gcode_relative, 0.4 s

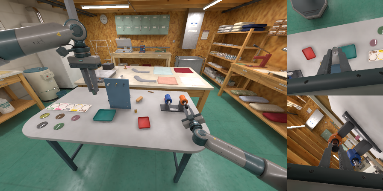R 764 -256 115, 100 2 0, -1 81 -58, 21. L 563 327 347, 0 0 -100, 1 100 0, 21. Base. Camera 144 10 587, 84 10 -53, 11 -99 0

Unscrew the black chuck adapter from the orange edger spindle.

T1 G91 G1 X0.1 Y-0.3 Z-0.1 A-17.2 B-0.3 C0.0 S0.0
T2 G91 G1 X0.0 Y0.0 Z0.0 A0.0 B0.0 C0.0 S0.0
